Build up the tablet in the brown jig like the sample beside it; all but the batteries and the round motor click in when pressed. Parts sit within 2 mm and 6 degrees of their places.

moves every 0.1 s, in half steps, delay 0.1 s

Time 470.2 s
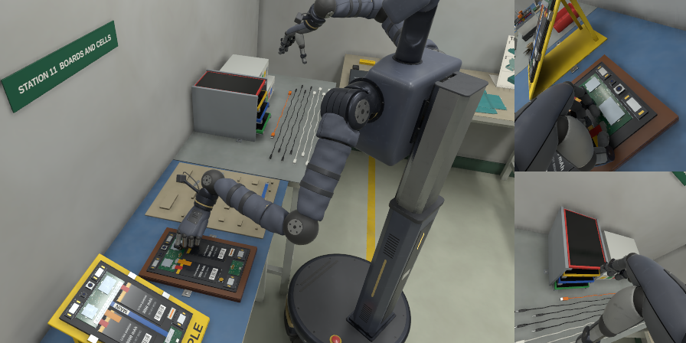C537 R535629603500600500432500574096t515488623i521606624m504606625r487607622l472604602e618592630 L451730460487599504541501591014t518473606i517433608m507456574r490460566l479461559e535682434

L500508500
hold
hold
hold
Lt500495500i501505500
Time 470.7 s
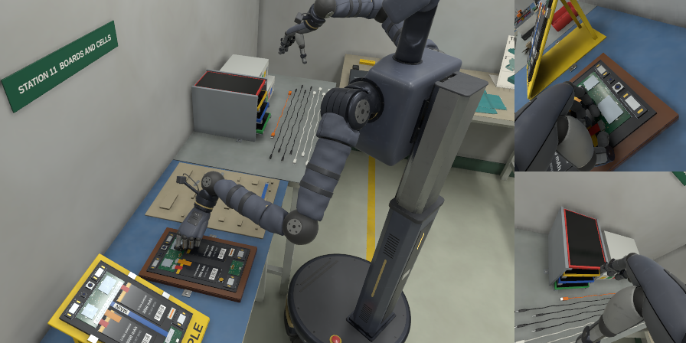C537 R535629603500600500432500574096t515488623i521606624m504606625r487607622l472604602e618591630 L451732460487599504541501591014t518473606i517433608m507456574r490460566l479461559e534681434

hold
Li501505500
Lt500498500i500505500
Li500505500
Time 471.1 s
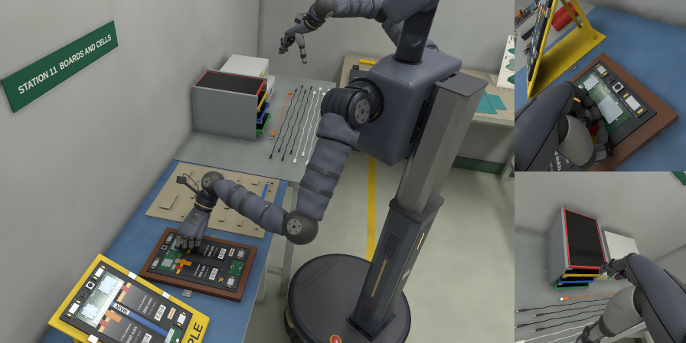C537 R535629603500600500432500574096t515488623i521606624m504606625r487607622l472604602e618592630 L451732460487599504541501591006t518469606i518438608m507456574r490460566l479461559e534681434

Lt500498500i500505500
Lt500497500
Li500500499
Lt500499498i501503498
